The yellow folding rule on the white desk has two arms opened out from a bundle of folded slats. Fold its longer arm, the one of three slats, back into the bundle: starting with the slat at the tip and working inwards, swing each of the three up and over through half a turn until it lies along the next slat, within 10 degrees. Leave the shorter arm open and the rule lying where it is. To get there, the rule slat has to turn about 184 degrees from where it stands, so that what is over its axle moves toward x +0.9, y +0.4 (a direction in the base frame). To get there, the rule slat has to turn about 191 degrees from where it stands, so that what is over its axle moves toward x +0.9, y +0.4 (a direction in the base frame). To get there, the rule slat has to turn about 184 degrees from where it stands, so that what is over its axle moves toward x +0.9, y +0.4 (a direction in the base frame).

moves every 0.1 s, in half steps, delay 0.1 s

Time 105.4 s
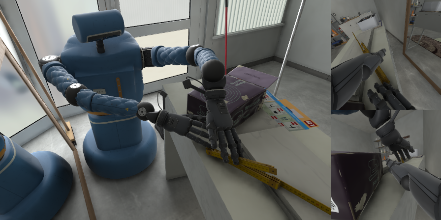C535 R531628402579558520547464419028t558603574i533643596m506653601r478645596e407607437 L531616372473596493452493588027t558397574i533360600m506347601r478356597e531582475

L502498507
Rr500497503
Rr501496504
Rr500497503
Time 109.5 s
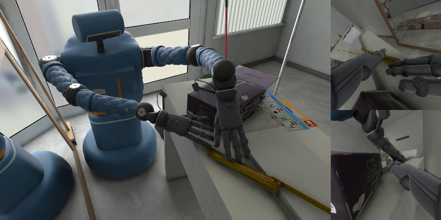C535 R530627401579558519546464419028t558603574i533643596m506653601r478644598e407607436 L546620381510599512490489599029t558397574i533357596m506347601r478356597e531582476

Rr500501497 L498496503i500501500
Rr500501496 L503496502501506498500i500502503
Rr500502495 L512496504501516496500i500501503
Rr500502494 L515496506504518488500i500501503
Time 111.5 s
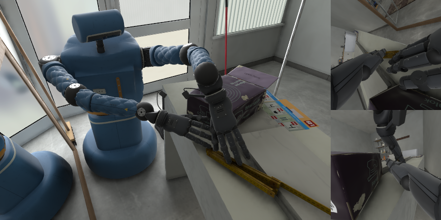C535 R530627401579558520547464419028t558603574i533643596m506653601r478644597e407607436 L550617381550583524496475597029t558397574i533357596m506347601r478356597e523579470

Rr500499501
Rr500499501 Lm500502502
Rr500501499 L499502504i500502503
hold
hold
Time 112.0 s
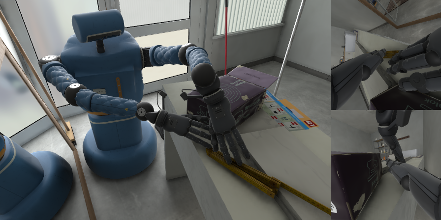C535 R530627401579558519546464419028t558603574i533643596m506653601r478643599e407607436 L550617381552581525495474596028t558397574i533357596m506347601r478356597e522578469

Rr500500499 Li500501501m500502502
Rr500500499 L498498503i500501501
L496492502502498501500m500502503
Rr500501498 L491484506495492506500m500503503e489494494
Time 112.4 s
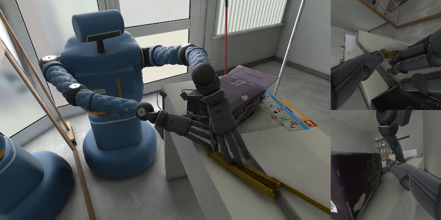C535 R530627401579558519547464419028t558603574i533643596m506653601r478644598e407607436 L550616381552581525495474596028t558397574i533358597m506348601r478356597e522578469

Rr500501497 L487472510487488510500m500502502
Rr500501497 L482458517480484513500i500499499m500499499
Rr500502496 L480452523477482518500m500497498
Rr500502495 L480446530476484519500i500499499m500498498
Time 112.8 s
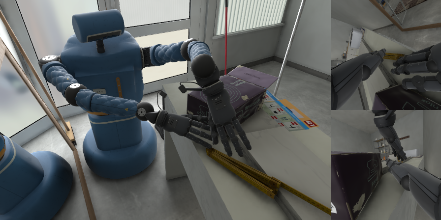C535 R530627401579558519547464419028t558603574i533643596m506653601r478643599e407607436 L547610383543588520487484598027t558397574i533358597m506348603r478356597e525575472

Rr500503494 L481444536478484519500
Rr500504493 L483450532481486518500m500499498
Rr500501497 L488462523484490515500m500497497e518492529
Rr500498503 L494480515491494508500e506492512
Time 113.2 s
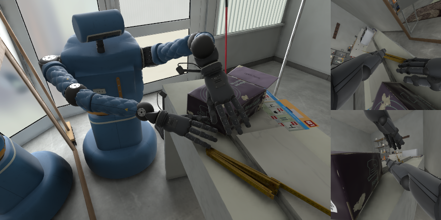C535 R530628401579558520547464419028t558603574i533643596m506653601r478647592e407607436 L543600389528596509477498597027t558397574i533357597m506349604r478356597e533570483

Rr501496506 L495492506
Rr500496506 Lm500499498
Rr500499502 Lm500500499
Rr500499502 Lm500501500
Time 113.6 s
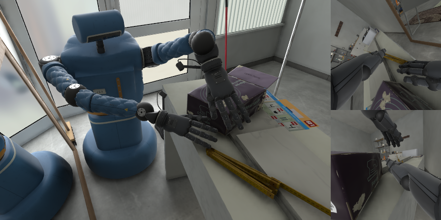C535 R530627401579558520547464419028t558603574i533643596m506653601r478644597e407607436 L543599390526596507476499597029t558397574i533357597m506346601r478356597e534569486

R492494507 L498496503
R491490506r500500501 L498492503
R489480504 L494484508
R488470506r500500499 L493476512
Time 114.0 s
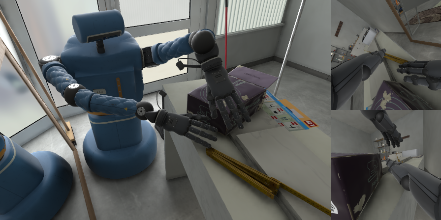C535 R530626401579558520547464419028t558603574i533643596m506653601r478644597e406607436 L543598390526596507476499597028t557397574i533357597m506347601r478356597e534569486

R479458512 L491468518
R468448516 L487466520
R454442521r500499500 L483464522
R444442525r500499500e442478464 L482464527
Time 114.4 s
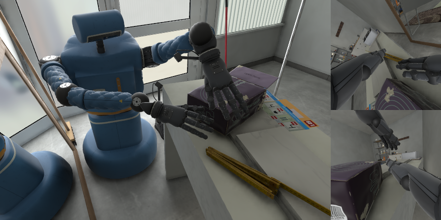C535 R525617403579558519546464419028t558603574i533643596m506653601r478641601e401604432 L541592394526596507476499597028t558397574i533357597m506347601r478356597e534566488

R436446525r500503496e438476466 L482468527
R436452525e439474472 L485470524
R446466522e448478479 L487478518e501506496
R458476519 L489484512e500510490
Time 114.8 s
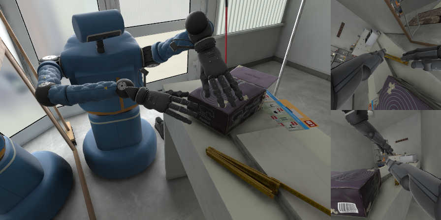C535 R512606408579558519546464419028t558603574i533643596m506653601r479640602e387599424 L538585399526596507476499597028t558397574i533357597m506347601r478356597e535563491

R476488512 L495494506
L496496505
hold
hold
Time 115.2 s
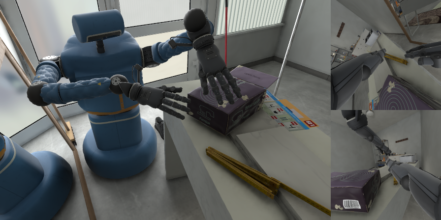C535 R508604409579558520546464419028t558603574i533643596m506653601r479641601e381597422 L537584400526596507476499597028t558397574i533357597m506347601r478356597e535564492

hold
hold
hold
hold
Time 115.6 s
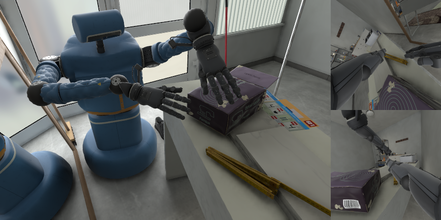C535 R508604409579558520547464419028t558603574i533643596m506653601r479641601e381596422 L537584400526596507476499597028t558397574i533357597m506347601r478356597e535564492

hold
hold
hold
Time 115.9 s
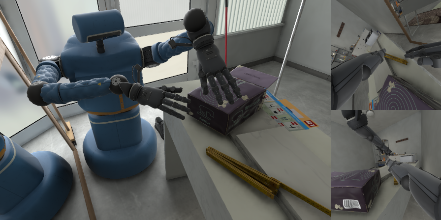C535 R508604409579558520547464419028t558603574i533643596m506653601r479641601e381596422 L537584400526596507476499597028t558397574i533357597m506347601r478356597e535564491

hold
hold
hold
hold
hold
hold
hold
Rr500503496
done
